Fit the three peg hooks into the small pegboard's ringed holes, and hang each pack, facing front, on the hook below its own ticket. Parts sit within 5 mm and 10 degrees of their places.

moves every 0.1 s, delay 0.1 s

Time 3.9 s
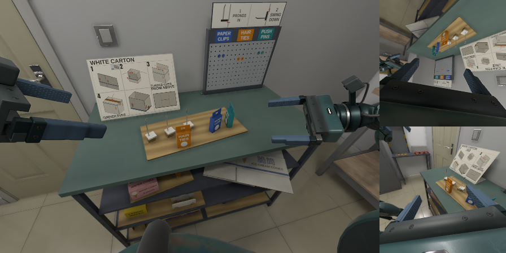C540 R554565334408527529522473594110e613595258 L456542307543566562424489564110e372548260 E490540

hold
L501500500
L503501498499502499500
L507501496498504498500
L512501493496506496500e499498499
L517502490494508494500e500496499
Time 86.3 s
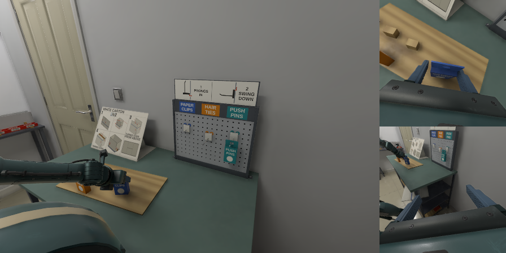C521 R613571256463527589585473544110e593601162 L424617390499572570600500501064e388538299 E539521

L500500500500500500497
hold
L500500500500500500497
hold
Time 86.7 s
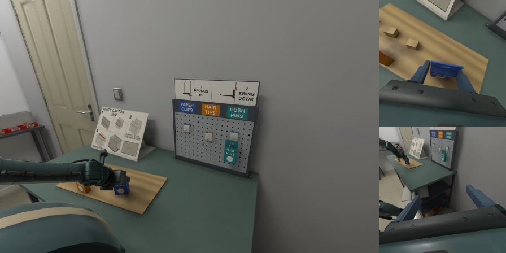C521 R613571256463527589585473544110e593601162 L424617390499572570600500501059e388538299 E539521

L500500500500500500497
hold
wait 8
L500497500
L500487500
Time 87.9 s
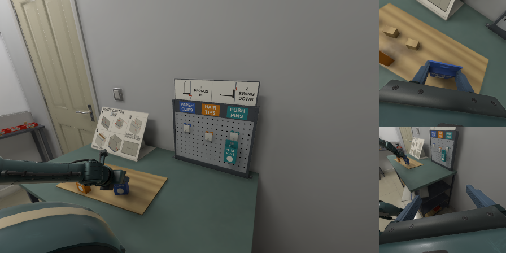C521 R613571256463527589585473544110e593601162 L424617390499572570600500501057e388538299 E539521

L501476500e498493491
L506469503500502500500e498492491
L514467507500504500500
L527474513500507500500
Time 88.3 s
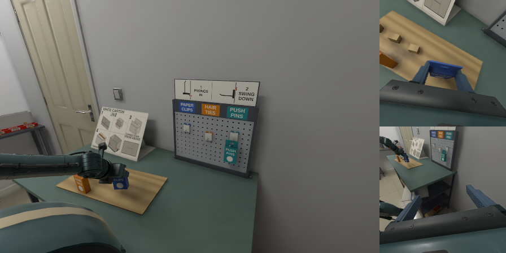C521 R613571256463527589585473544110e593601162 L425608390500572570600500500057e387535297 E539521

L540482519500510500500
L546487522500511500500
L546487522500512501500
L546487521500512501500
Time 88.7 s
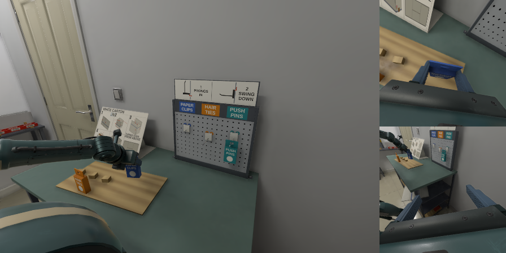C521 R613571256463527589585473544110e593601162 L441599398509572569599500486057e390537304 E539521

L545487521501512500500
L546487522501512500500
L545487522500511500500
L545488521500511500500
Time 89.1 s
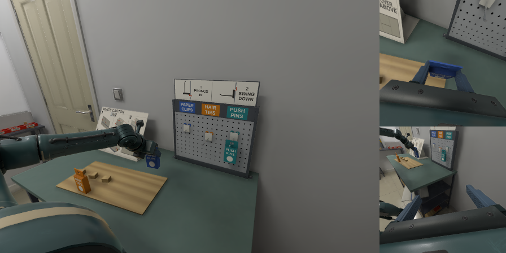C521 R613571256463527589585473544110e593601162 L461594407521572566595501469057e397545318 E539521

L542489522501510500500
L533493523501507500500
L523497524500504500500
L514500522
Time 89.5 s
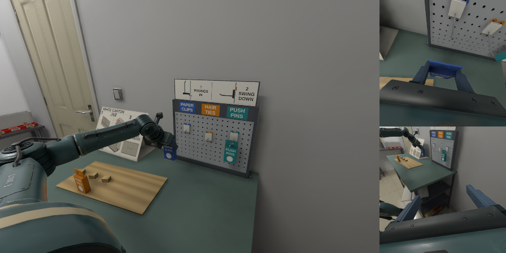C521 R613571256463527589585473544110e593601162 L479589417530572562589501455057e409554330 E539521

L509501518e515503511
L505500511
L502499505
hold
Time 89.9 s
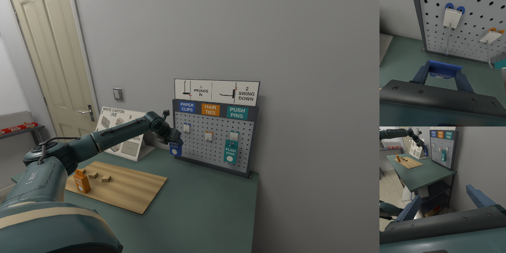C521 R613571256463527589585473544110e593601162 L483589425531572562589501454057e416556336 E539521

hold
L500500500
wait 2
L503502504500499500500
L505503508500497500500
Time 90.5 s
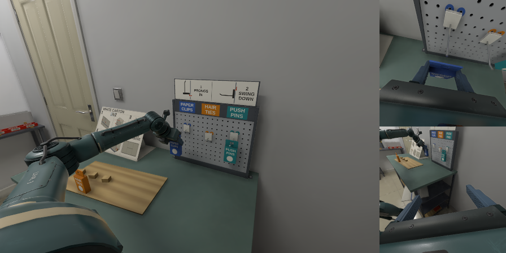C521 R613571256463527589585473544110e593601162 L484589426531572562589502454057e416556336 E539521

L506502510
L505501509
L504500508
L503501508
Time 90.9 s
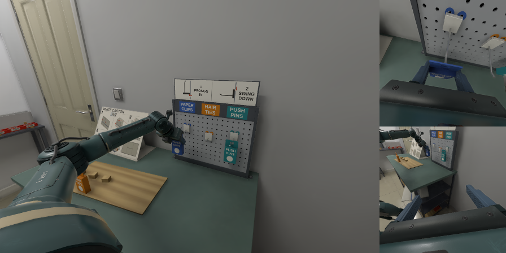C521 R613571256463527589585473544110e593601162 L486590430529572563590502457057e420558338 E539521

L504503509
L504504509
L505503510
L506501511
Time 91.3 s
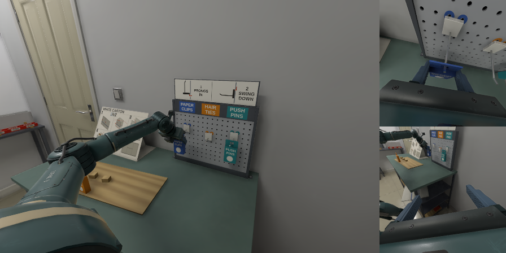C521 R613571256463527589585473544110e593601162 L488592433529572563590502456057e424559340 E539521

L507501513
L507501514
L505501512
L504501508
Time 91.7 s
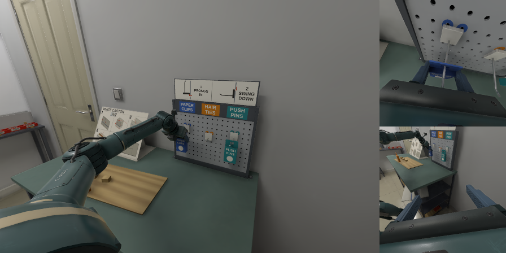C521 R613571256463527589585473544110e593601162 L491592439529572563590502456057e431560343 E539521

L503501505
L501501503
hold
L500500501
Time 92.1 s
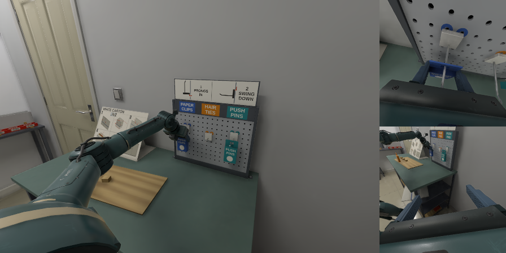C521 R613571256463527589585473544110e593601162 L491593441529572563590502456057e434560344 E539521

hold
hold
L500500500500500500515
hold
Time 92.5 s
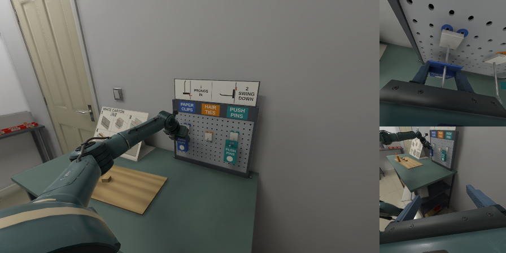C521 R613571256463527589585473544110e593601162 L491593441529572563590502456057e434560345 E539521

hold
hold
L499499498
L495493490
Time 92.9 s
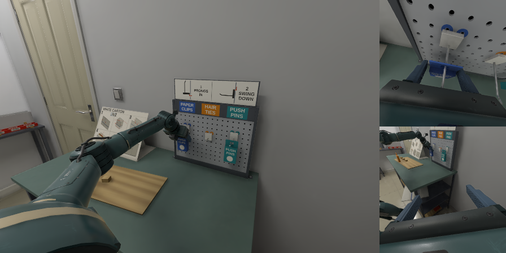C521 R613571256463527589585473544110e593601162 L491593441529572563590502456072e434560344 E539521

L490485480
L486478471
L483474467
L479476466
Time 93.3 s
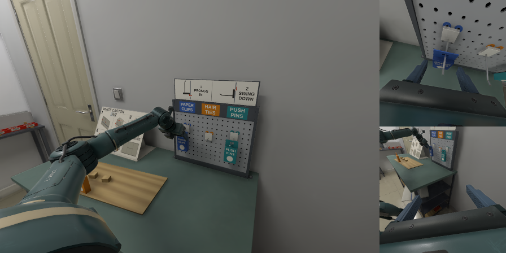C521 R613571256462527589585473544110e593601162 L487585432529572563590502457072e425558341 E539521

L473482467
L463493472
L455504478
L451510481500499500500
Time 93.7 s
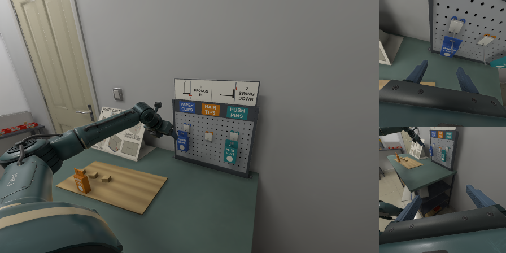C521 R613571256462527589585473544110e593601162 L473579419529572563590502457072e409553331 E539521

L451511482
L451510482
L450511482e476482462
L451511482499500499500
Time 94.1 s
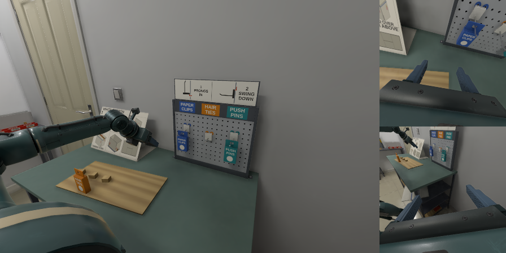C521 R613571256462527589585473544110e593601162 L452584411528572564591502458072e395544315 E539521

L452510482
L452510482500499500500
L451510482
L451510483
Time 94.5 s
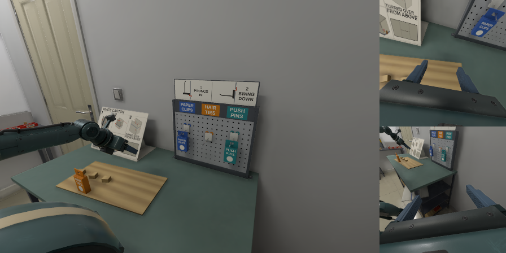C521 R613571256463527589585473544110e593601162 L430589403529572564591501458072e388538300 E539521

L451510483
L451511482
L452510482499499500500
L451510482
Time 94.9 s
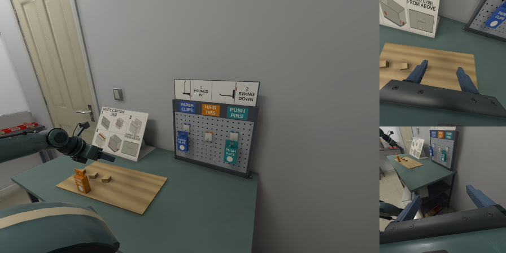C521 R613571256462527589585473544110e593601162 L409593395528572564591500459072e384539288 E539521

L451510483
L453510483
L456510484
L465508487500499500500
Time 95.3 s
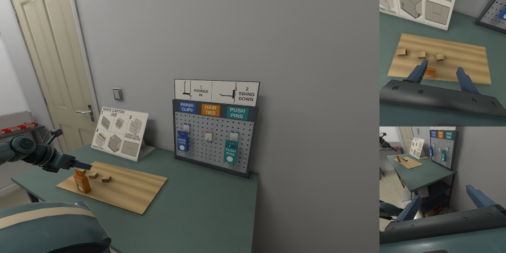C521 R613571256463527589585473544110e593601162 L388597387528572563591500460072e382546279 E539521

L476505491
L486502495
L494501498
L498501500
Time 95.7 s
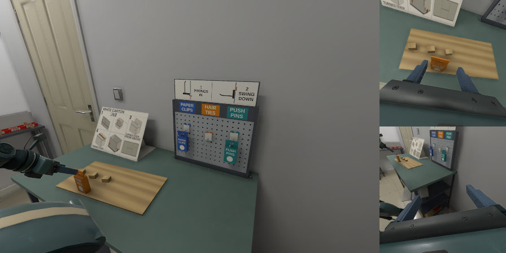C521 R613571256463527589585473544110e593601162 L378599383528572564592500460072e382550276 E539521

L499500500
hold
hold
hold
L501511507500501500500
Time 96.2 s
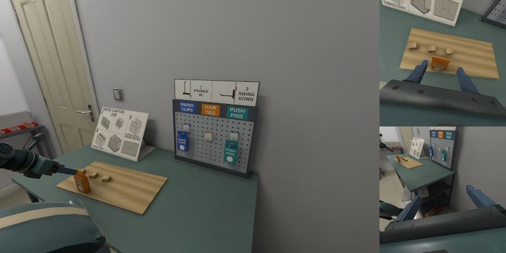C521 R613571256463527589585473544110e593601162 L378599383528572564592500460072e382550276 E539521

L502524513500502500500
L503530517
L504531516
L505526513
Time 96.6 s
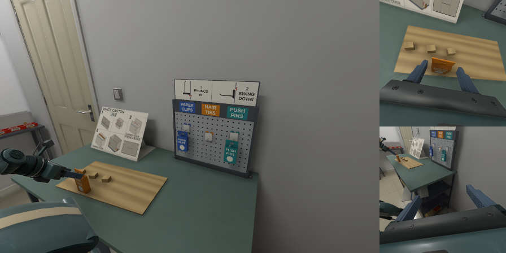C521 R613571256463527589585473544110e593601162 L379609389529572563591500458072e383554282 E539521

L505521511
L502513506
L501506503
hold
